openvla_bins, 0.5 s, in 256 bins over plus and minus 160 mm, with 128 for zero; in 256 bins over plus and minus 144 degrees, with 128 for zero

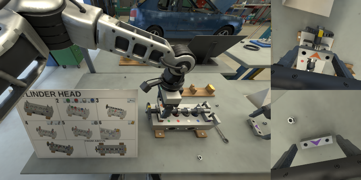R 610 176 445, 0 68 73, -32 69 -65, 104. L 112 66 381, 1 68 73, -1 -73 68, 84. Base. Head 0 47. Camera 478, 0 -68 -73

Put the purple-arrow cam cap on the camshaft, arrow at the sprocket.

128 134 134 128 128 128 240 128 141 143 128 128 128 170 128 128 128 128 128
